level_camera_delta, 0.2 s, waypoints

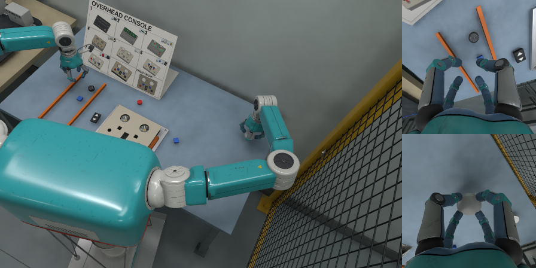R 337 1107 650, 0 100 0, -46 0 -89, 38, tips 0 -25 123, 26 0 123, 0 26 123, -26 0 122. L -400 1058 857, -1 100 -1, 99 1 -15, 40, tips 0 27 123, 26 0 123, 0 -27 123, -26 0 123. Base. Camera 1166, 10 86 49, 99 -12 0

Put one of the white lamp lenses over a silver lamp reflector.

R491481501500498500486t500514494i481500492m500480492r518500493 L500500500t500500500i500500500m500500500r500500500 B500500500
